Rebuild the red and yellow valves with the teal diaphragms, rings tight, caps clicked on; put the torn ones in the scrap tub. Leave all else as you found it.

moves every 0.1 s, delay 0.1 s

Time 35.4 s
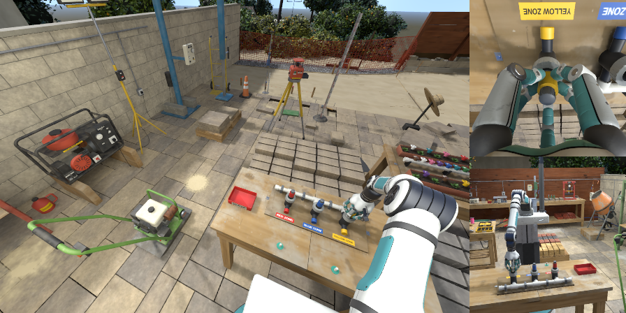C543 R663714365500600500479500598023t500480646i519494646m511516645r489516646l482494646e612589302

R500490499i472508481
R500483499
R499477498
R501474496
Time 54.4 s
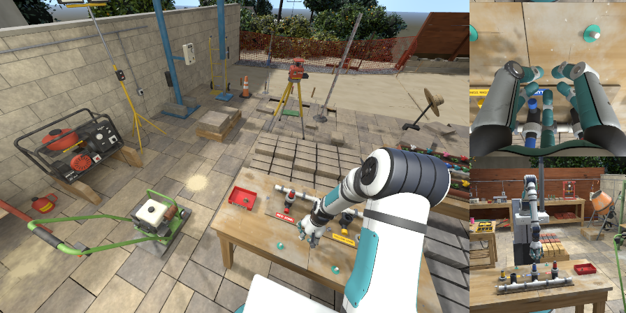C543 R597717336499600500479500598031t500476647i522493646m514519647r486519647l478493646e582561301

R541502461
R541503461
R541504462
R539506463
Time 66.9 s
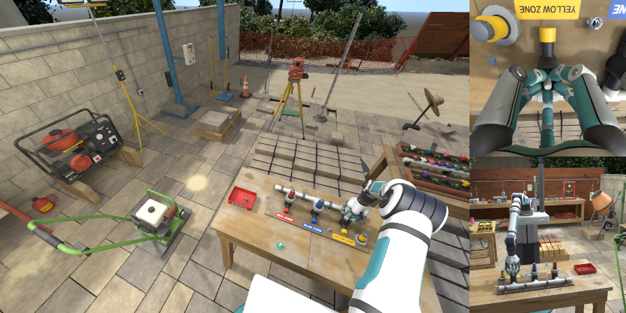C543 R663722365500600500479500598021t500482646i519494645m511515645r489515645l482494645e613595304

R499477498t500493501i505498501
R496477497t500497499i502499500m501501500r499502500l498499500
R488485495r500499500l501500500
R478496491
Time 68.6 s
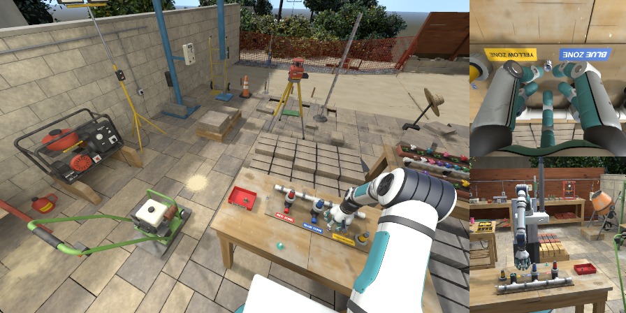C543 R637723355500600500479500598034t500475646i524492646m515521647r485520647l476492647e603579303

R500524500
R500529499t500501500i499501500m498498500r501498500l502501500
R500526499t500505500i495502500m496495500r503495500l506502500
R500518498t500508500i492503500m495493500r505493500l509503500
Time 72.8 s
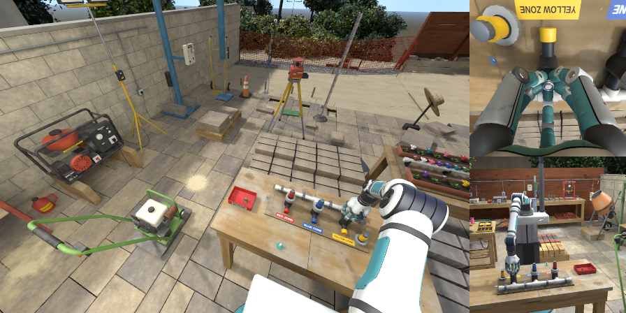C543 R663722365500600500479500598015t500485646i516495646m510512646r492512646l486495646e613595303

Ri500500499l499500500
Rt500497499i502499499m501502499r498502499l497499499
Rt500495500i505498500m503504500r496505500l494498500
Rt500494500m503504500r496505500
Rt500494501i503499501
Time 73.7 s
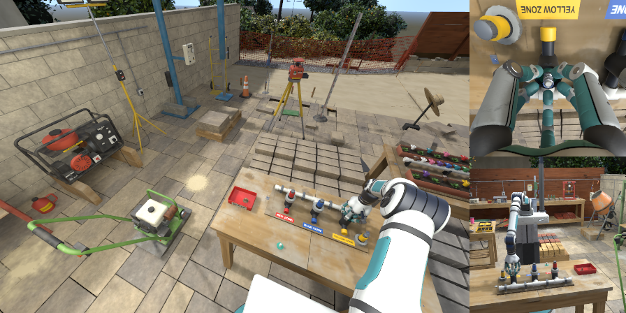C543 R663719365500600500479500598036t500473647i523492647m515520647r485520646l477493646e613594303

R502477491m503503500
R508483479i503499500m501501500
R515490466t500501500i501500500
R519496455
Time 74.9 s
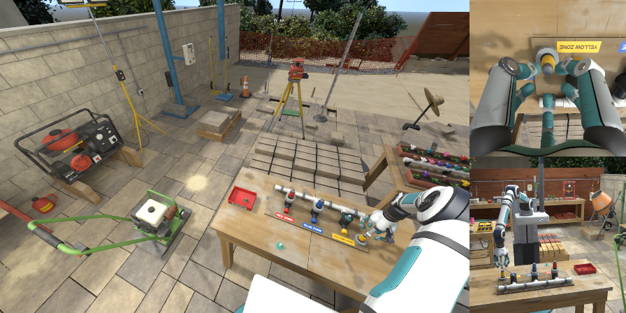C543 R674712341500600500479500598046t500469647i529490647m518525647r482525647l471491647e618580291

R500509499
R500521500
R500532499
R499536499t500502500i498501500m499498500r501498500l502501500
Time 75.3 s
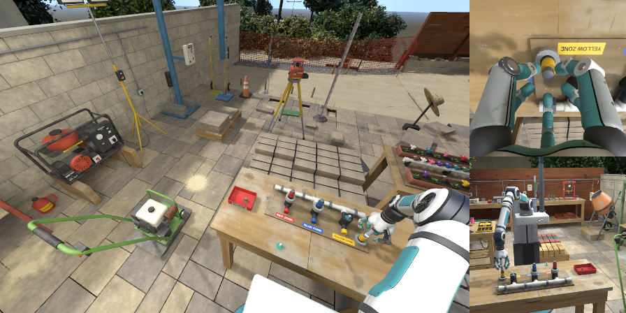C543 R674718341500600500479500598046t500469647i529490647m518525647r482525647l471491647e619583292

R499532499t500506500i495502500m497496500r503495500l506502500
R499522499t500509500i492503500m495493500r505493500l509503500
R500510499t500506500i490503500m494491500r506491500l506502500
R500503499t500506500i495502500m497495500r504495500l506502500
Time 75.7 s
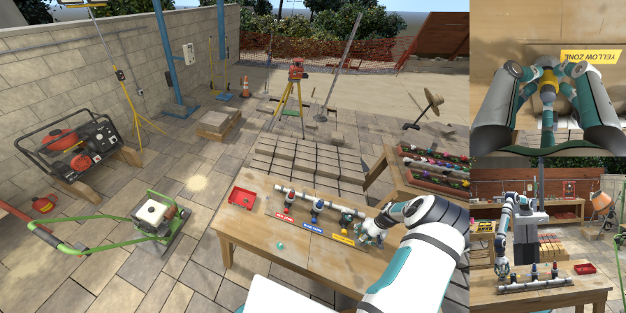C543 R674731340499600499479500598034t500476647i524492647m515520647r485520647l477493647e622593294

Rt500503499i497501499m498498499r502498499l503501499
R499499499t500506497i492503495m495493495r505493495l509503495
Rt500512493i483505490m489486490r511485489l517505490
R499497500t500514492i480506488m488483488r513483487l519506488
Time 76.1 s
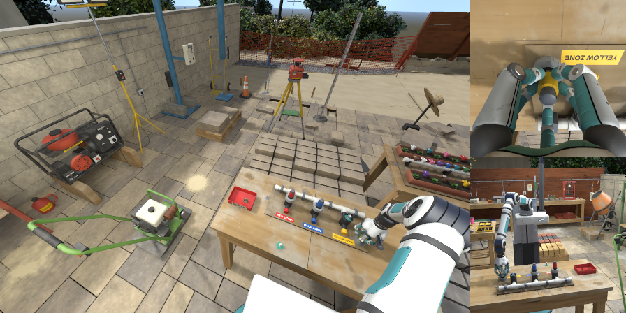C543 R674731341500600500479500598026t500480646i520494646m512517646r488517646l481494646e622594294

R499488500r512484489
R499476500l517506490
R497462504
R494453510
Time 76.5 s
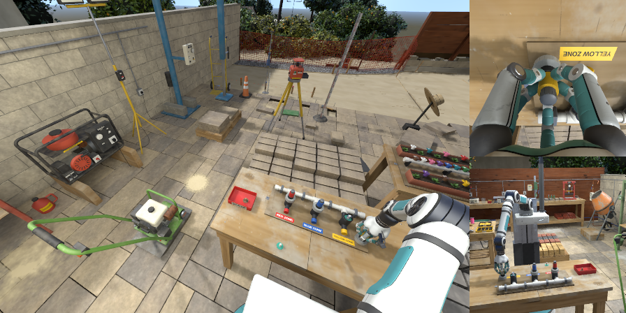C543 R674725341500600500479500598024t500480646i519494646m512516646r488516645l482494645e621590293

R489451521t500515491i478507486m486482487r513482487l520507488
R485457532t500517490i476507485m485480485r515480485l522507486
R482468540t500519489i473508483m483478483r516478483l525508484
R481479541
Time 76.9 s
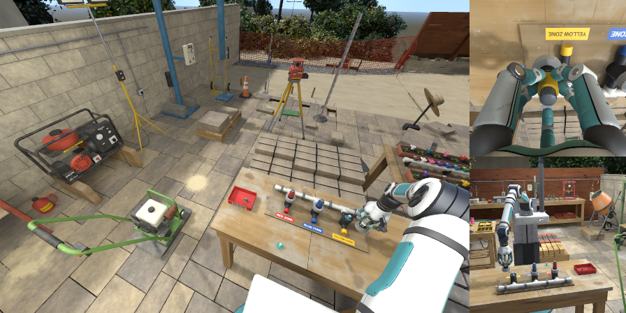C543 R669706352500600500479500598024t500481645i519494646m512516645r488516645l482494645e615579294

R484490533
R489498522r517479483l524509484
R495501510
R498500502
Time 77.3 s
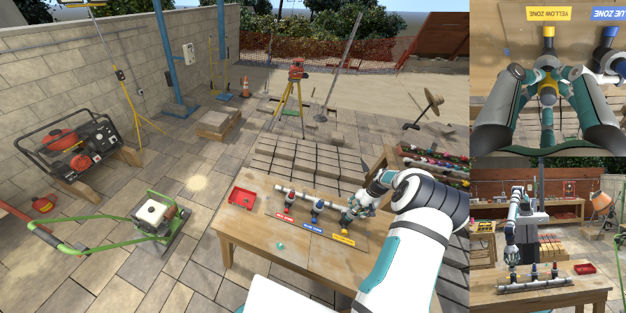C543 R663703365500600499479501598023t500481645i519494646m512516646r488516645l482494645e610582299

hold
hold
hold
R500507499
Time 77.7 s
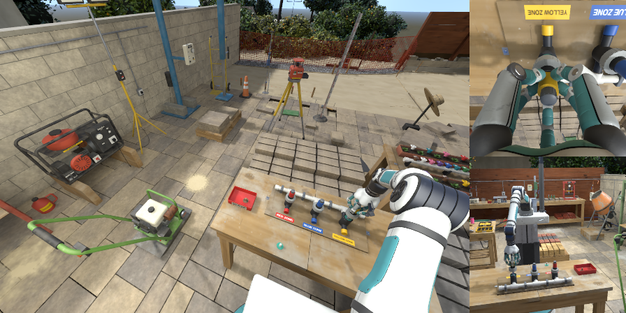C543 R663703365500600500479500598023t500481645i519494646m512516646r488516645l482494645e610582300

R500515499
R500520498
R500519499
R500517499
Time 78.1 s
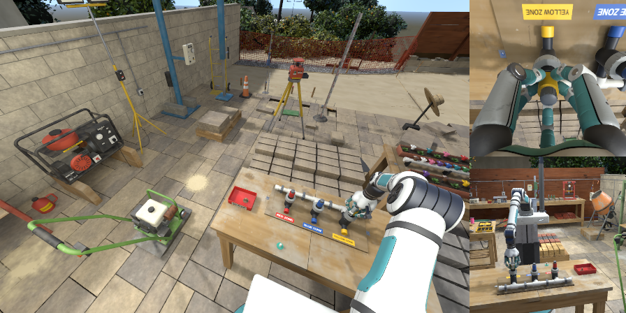C543 R663710365500600500479500598023t500481645i519494646m512516646r488516645l482494645e611586301

R499513499
R499507499
hold
hold
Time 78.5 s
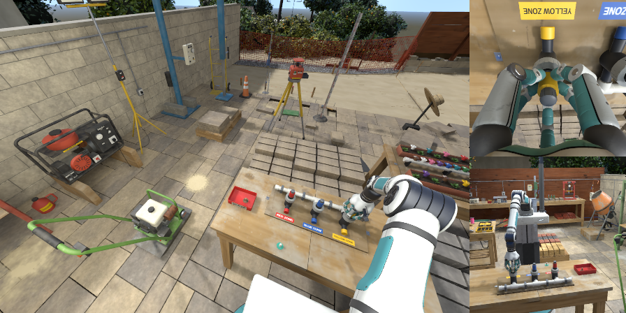C543 R663715365500600500479500598023t500481645i519494646m512516646r488516645l482494645e612590302

Rt500515492i479506488m487483488r513484489l519507489
Rt500505498i493502497m495494497r505494497l507502497
Rt500499500i501500500m500500501r499500500l499500500
Rm500501500
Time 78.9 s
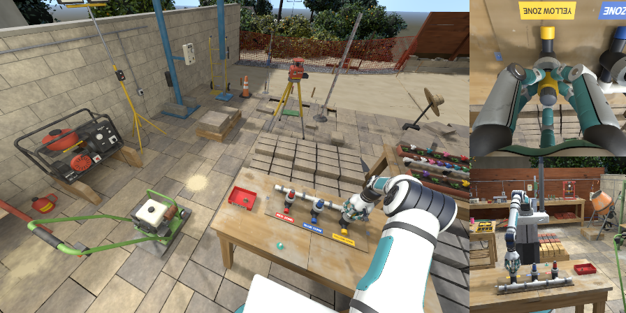C543 R663714365500600500479500598025t500480646i520494646m512516646r488517646l481494646e612590302

Rt500499499m500500499r500500499
Ri500500499m500500499r500500499l500500499
Rt500498499i502499499m502502499r499502499l498499499
Rt500497500i503499500
Rt500498500r499502500l498500500
Rt500499501m501502501l498499501
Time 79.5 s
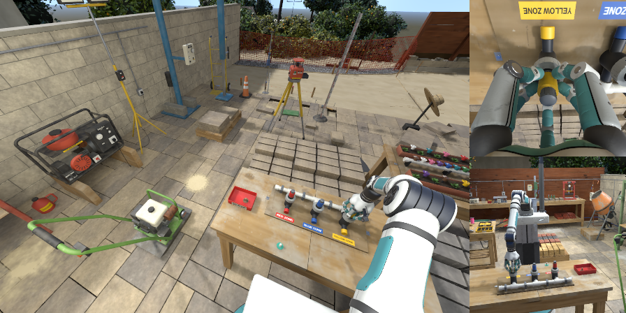C543 R663715365500600500479500598031t500477645i522493645m514519645r486519645l478493645e612590302

R500499499500497500500t500497501i503498501m502503501r498503501l496499501
R500499499500481500500t500493501i506497501m504506501r496506501l493497501
R500499499500464500500t500490501i509496501m506508501r494508501l490497501
R499499499501456500500t500489500i511496500m507509500r493510500l489496500
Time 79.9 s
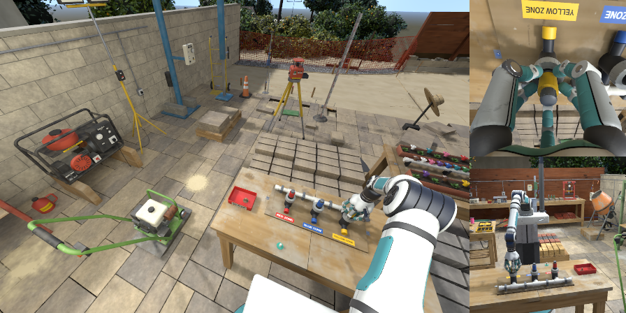C543 R663715365500600500468500595038t500473646i526492646m516522646r484522646l475492646e612590302

R499499499501455500500t500490500i510497500m506509500r494509500l490497500
R500499499500454500500
R500499498500454500500i504499500
R499499499500455500500
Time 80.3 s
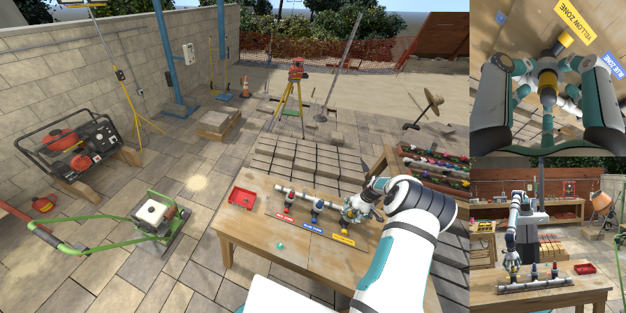C543 R663715365500600500416500554063t500460647i537488647m523532647r477532646l463488646e612590302

R500499499500455499500
R500499499500454499500
R499500499500456500500
R499504499500465500500
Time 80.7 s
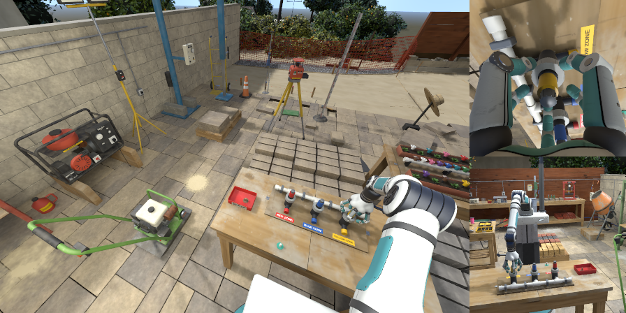C543 R663715365500600500401500489066t500459647i539487647m524533647r476533646l462488646e612590302

R500510499500475500500
R500515499500480500500
R500517499500482500500t500502500i498501500m499498500r500499500l501500500
R499511499500489500500t500505500i495502500m497496500r502496500l504501500
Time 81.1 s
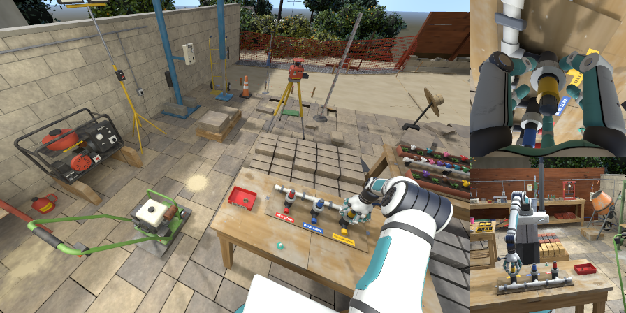C543 R663719365500600499414500449066t500459647i539487647m524533647r476533646l462488646e612593303

R499504499501496500500t500505500m497496500
Rt500505500i495502500m497496500r503497500l504501500
R500499499500502500500m498497500r503497500l504501500
R500500499500510500500t500509497i486504495m492488495r508489496l513504496
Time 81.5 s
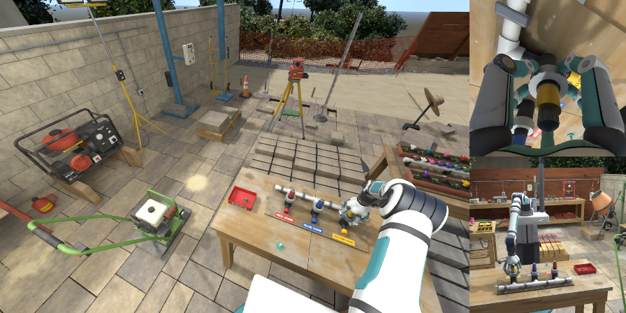C543 R663722365500600500420500440057t500464647i535489647m521530647r478530646l465489646e613595303

R500500499500521500500t500521490i470510485m482475485r517476486l528509486
R500500499500535500500t500526486i464512478m477469478r521471480l534511480
R500500499500547500500t500521490i470511483m481474484r517476485l527509485
R499500499500553500500t500519491i473510485m483476486r516478487l525508487
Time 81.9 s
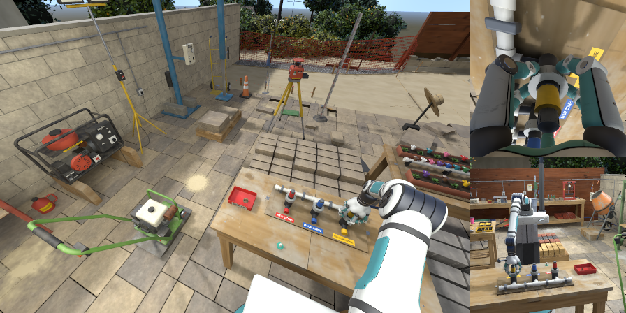C543 R663722365500600500406500467051t500467646i532489646m520528646r480527645l469490645e613595304

R499500499500554500500t500518492i473510486m484476486l524508488
R499500499500553500500
R499500499500553500500
R499500499500554500500
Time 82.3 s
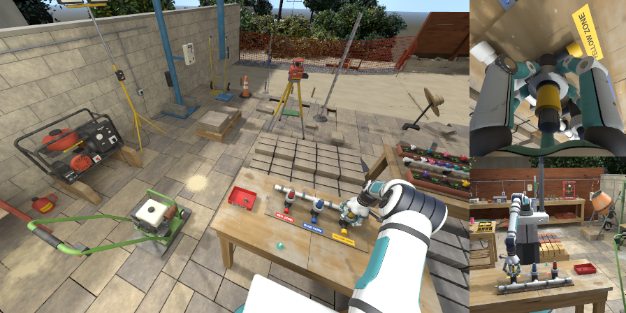C543 R663723365500600500410500543051t500467646i532489646m520528646r480527645l469490645e613596304

R499500500500554500500
R499500500500554500500i474510486r515479487
R499500500500554500500
R499500500500554500500r515479488l524507488
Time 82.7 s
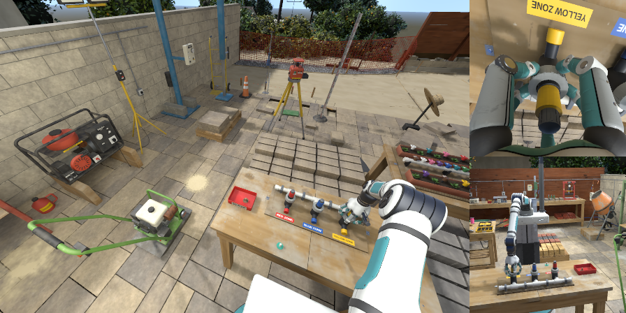C543 R663723365500600500468500595051t500467646i532489646m520528646r480527645l469490645e613596304

R499500500500553500500
R499500500500553500500r516479487
R500500500500554500500t500519491l525508487
R500500500500554500500
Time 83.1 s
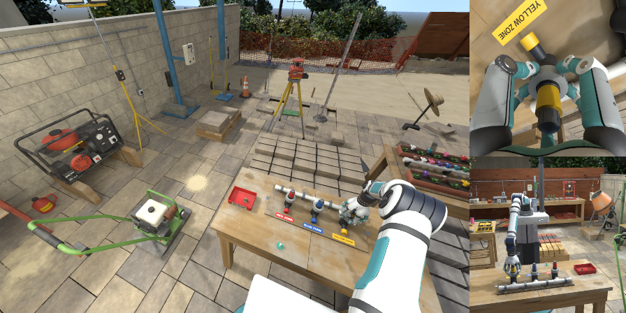C543 R663723365499600500545501589051t500467646i532489646m520528646r480527645l469489645e613596304

R500500500500554499500i473511485m484476486
R500500500500554499500t500520490m484475485r517478486l526509486
R500500500501553500500
R500500500501553500500i472512485
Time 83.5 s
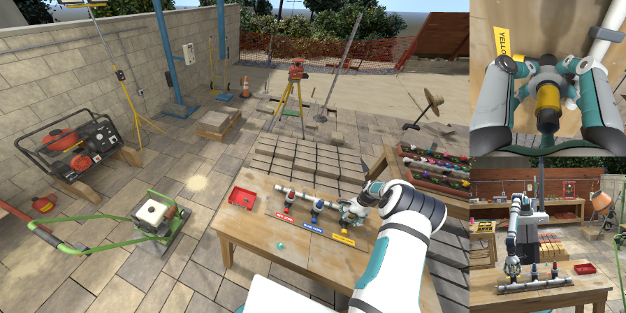C543 R663723365500600500596500529051t500467646i532489646m520528646r480527645l469490645e613596304

R500500500500554500500t500521490i471512483m483473484r518476485l528509485
R500500500500554500500t500522489i469513482m482472482r519475483l530509483
R500500500500554500500
R500500500500554500500
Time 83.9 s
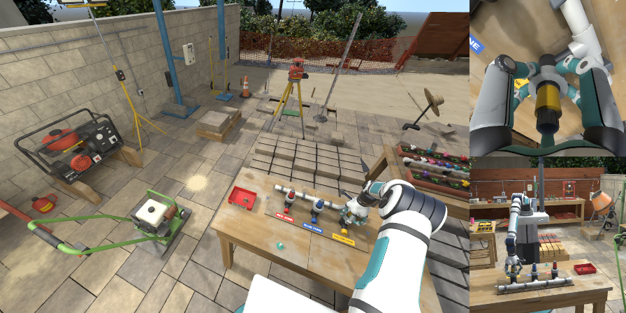C543 R663723365500600500588500452051t500467645i532489646m520528646r480527645l469490645e613596304

R500500499500553500500
R500500499500553500500
R500500499500554500500
R500500499500554500500t500520490i471511484m483474484r518477485l527509485
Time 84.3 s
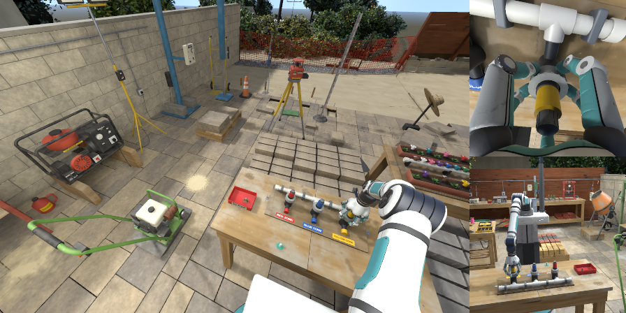C543 R663723365500600500527500404051t500467645i532490646m520528646r480527645l469490645e613596304

R500500499500545500500t500509497i486506495m492487495r509489495l513504495
R500500499500532500500t500499500i499500500m500500501r500499500l500500501
R500500499500518500500i501500500m500501500r499500500l500499500
R500500499500507500500l500500499
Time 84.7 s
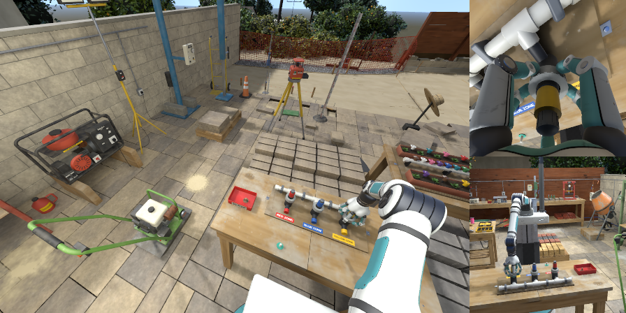C543 R663723365500600500463500407053t500466646i533489646m520529646r480528646l468490646e613596304

Rt500500499m500500499r500500499l500500499
Rt500499500i501500500m501501500r499501500l499499500
Rt500494500i506498500m503504500r497504500l494498500
Rt500490501i509497500m505506500r495507501l491497501
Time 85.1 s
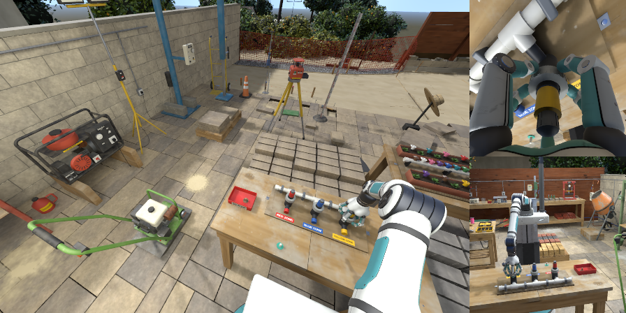C543 R663723365500600500457500410057t500464645i535489646m521531646r478530646l466489646e613596304

Rt500493501i507498500m504505500r496506501
Rr498503501l496499501
R499499499500493500500i501500500m501501500
R499499499500483500500
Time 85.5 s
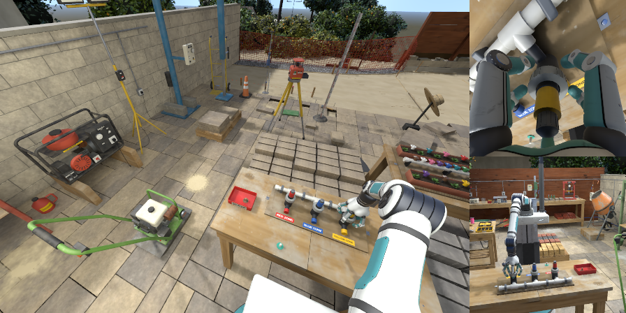C543 R663723365500600500458500409072t500456646i542486646m525536646r474535647l458486647e613596304

R500499499500469500500
R500498499500456500500
R500498499501449500500
R499499499501447500500
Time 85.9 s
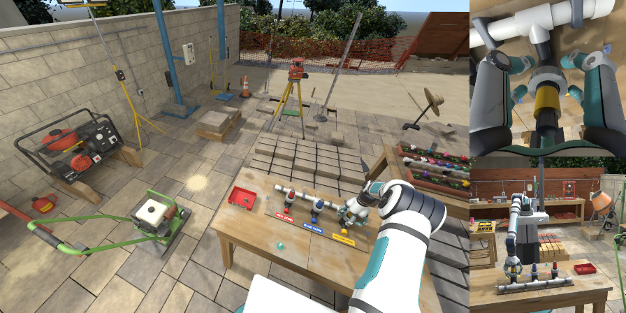C543 R663723365500600500509500400072t500456646i542486646m526536646r474535647l458486647e613596304

R500499499500447500500
R500499499500446500500
R500499499500446500500
R500499499500447500500
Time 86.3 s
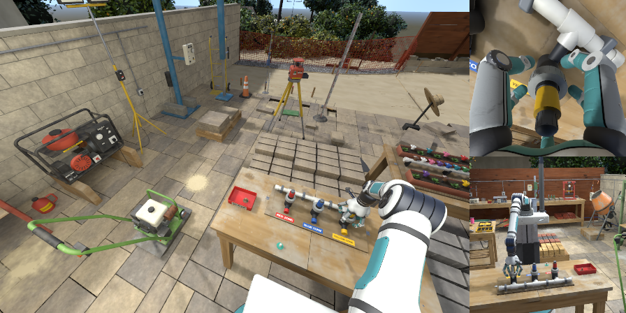C543 R663723365500600500578500437072t500456646i542486646m526536646r474535647l458486647e613596304

R499498499500447500500
R499498499500446500500
R500499499500446500500
R500499499500447500500
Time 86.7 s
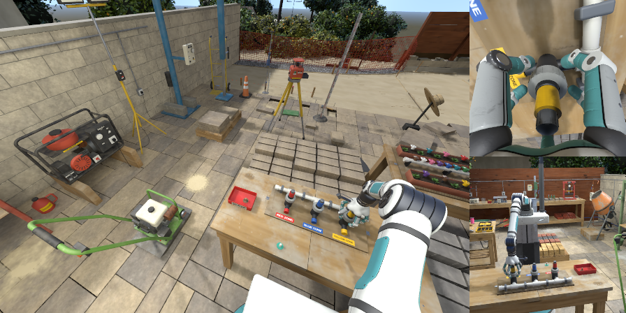C543 R663723365500600500599500512072t500456646i542486646m526536646r474535647l458486647e613596304

R500499499500447500500
R500498499500446500500
R499499499500446500500
R499499499500447500500
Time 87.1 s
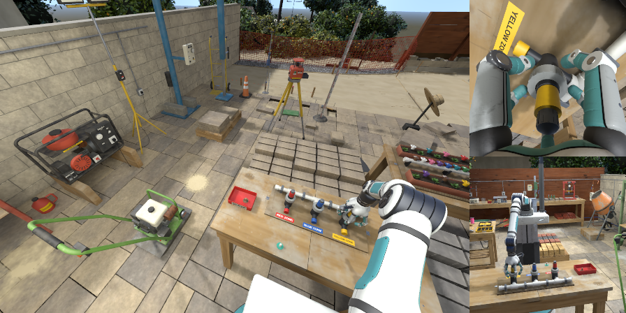C543 R663723365500600500561500579072t500456646i542486646m526536646r474535647l458486647e613596304

R500499499500447500500
R500498499500446500500
R500499499500446500500
R499499499500447500500
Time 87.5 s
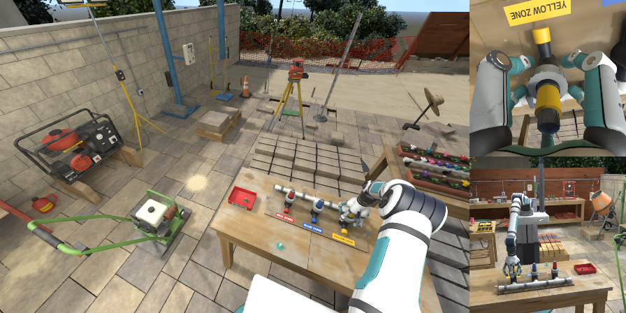C543 R663723365500600500486500599072t500456646i542486646m526536646r474535647l458486647e613596304

R499499499500447500500
R500498499500446500500
R500498499500446500500
R500499499500447500500t500503500i497501500m498497500r503497500l504501500
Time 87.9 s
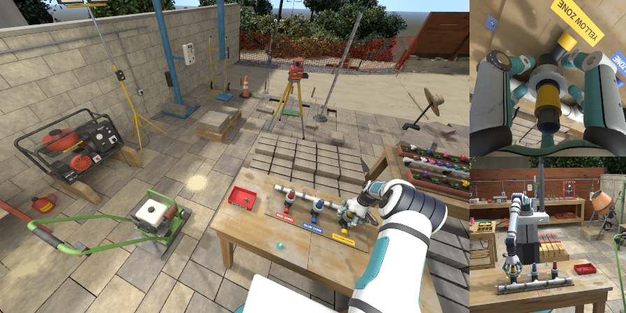C543 R663723365500600500419500559072t500456646i542486646m526536646r474535647l458486647e613596304

R499499499500447500500t500507500i493502500m496494500r503496500l507502500
R499499499500446500500t500505500i491503500m495492500r503496500l505502500
R500499499500446500500t500505500i496501500m498496500r503495500l505502500
R500499499500452500500t500505500i496502500m498496500r503495500l505502500
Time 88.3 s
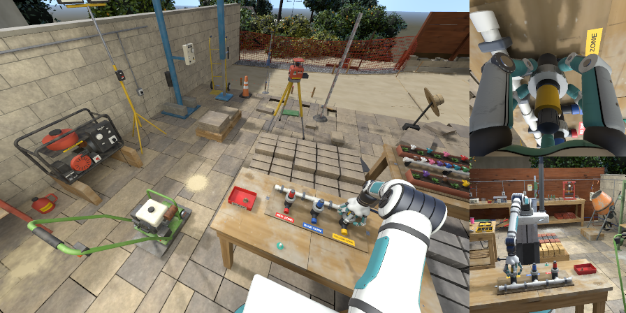C543 R663723365500600499401500484060t500462646i535488646m522530646r477532647l464488647e613596304

R500499499501464500500t500503499i495502499m497496499r503496498l505502498
R500499499501482500500t500515494i478507490m486481490r513482490l522507490
R500499499500503500500t500526486i463511478m477469478r523470478l536511478
R500498499500523500500t500529484i461512474m476466474r525467474l539513474
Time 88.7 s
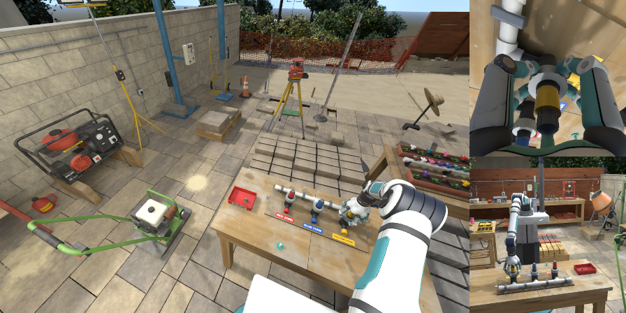C543 R663723365500600500416500445052t500467645i532490646m520528646r479527646l468490646e613596304

R500498499500541500500t500527485i462512475m476468475r524468476l537512476
R500498499500551500500r524469476
R499498499500553500500i462513475m475468475
R499498499500553500500t500527485m474468474r524468475l538512475
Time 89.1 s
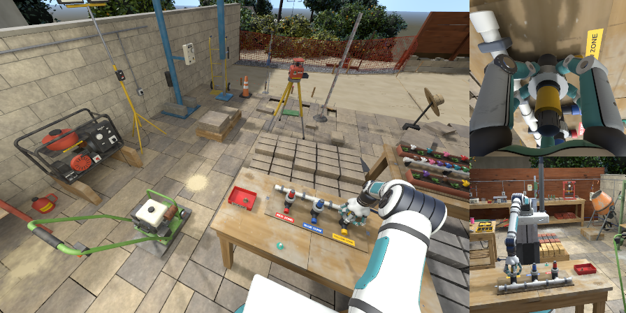C543 R663723365500600500400500503051t500467645i531489645m521527645r480527645l469490645e613596304

R499498499500554500500
R499498499500554500500
R499498499500554500500
R499498500500554500500
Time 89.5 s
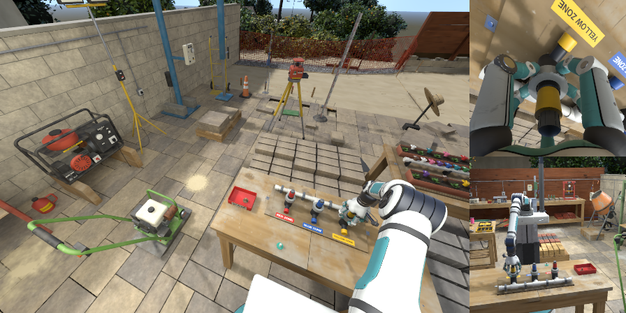C543 R663723365499600500432500574051t500467645i531489645m520527645r480527645l469490645e613596304

R499498500500554500500
R499498500500553500500
R499498500500553500500
R500498500500554500500i462514474r525468475l538512475
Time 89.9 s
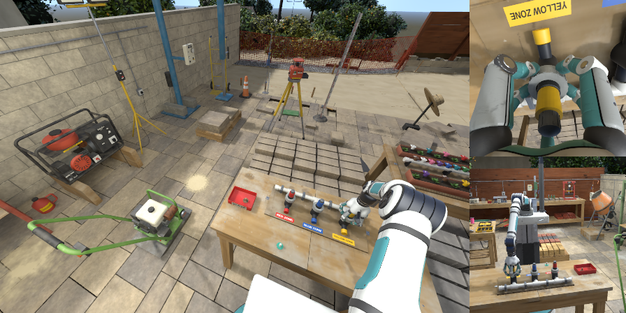C543 R663723365499600500505500600051t500467645i531489645m520527645r480527645l469490645e613596304

R500498500500554500500
R500497500500554500500
R500497500500554500500
R500498500500553500500
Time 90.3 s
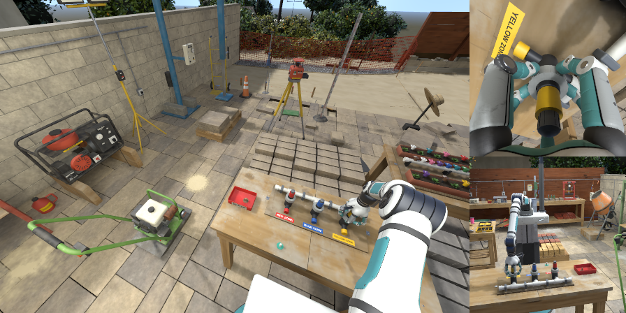C543 R663723365500600500576500565051t500467645i531490645m520527645r480527645l469490645e613596304

R500498500500553500500
R500497500500554500500
R500497500500554500500
R500498500500554500500
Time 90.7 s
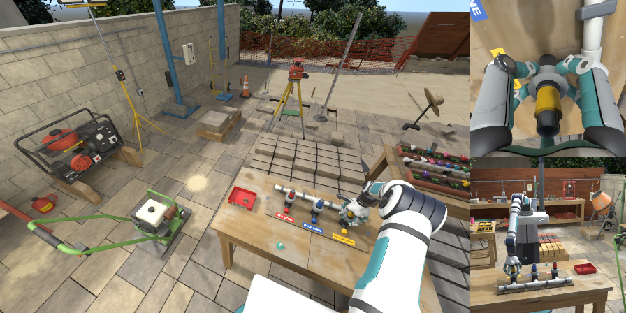C543 R663724365500600500600500492051t500467645i531490645m520527645r480527645l469490645e613596304

R500498500500554500500
R500497500500553500500
R500497499500553500500
R500498499500554500500
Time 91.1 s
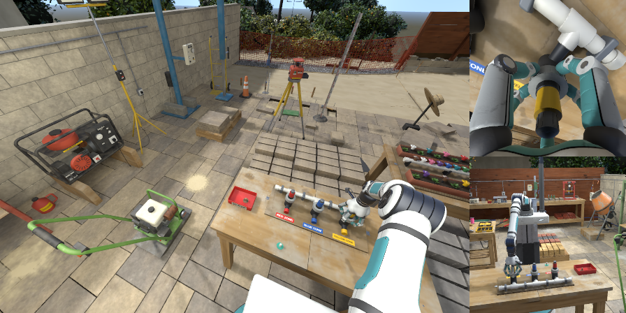C543 R663724365500600500564500423051t500468645i531490645m520527645r479527645l469490645e613596304

R500498499500554500500m474468473r526469475
R500497499500554500500
R500498499500551500500t500520491i471510484m480476484r520476485l529509485
R500498499500540500500t500506498i491503497m493492497r506492497l509503497
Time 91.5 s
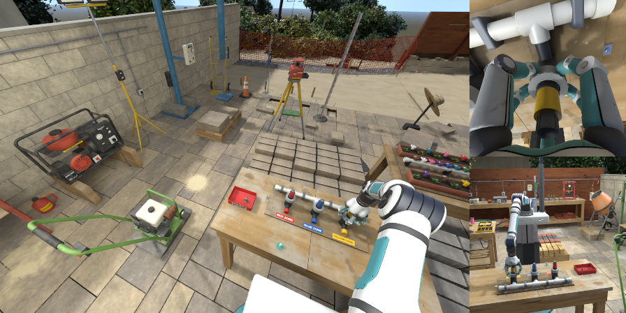C543 R663724365500600500490500401051t500468645i531490645m520527645r480527645l469490645e613596304

R500497499500527499500t500499500i500500501m500500501r500499500l500500501
R500498499500514499500i501500500m501500500r500500499l500500499
R500499499501504500500t500500499m500500499r500500499l500500499
Rt500500499i500500499m500500499r500500499
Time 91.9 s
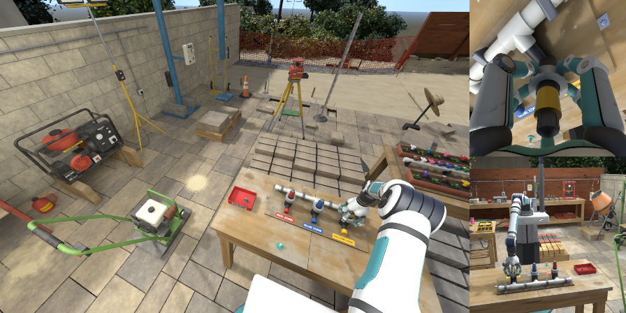C543 R663723365500600500457500410056t500465645i534489646m522529646r478529646l466490646e613596304

Rt500497500i502499500m501502500r499501500l498499500
R499498499t500492501i507498500m504506500r496505500l493497500
Rt500492501i507498500m504506500r496507500l491496500
Rr497505500l494498500
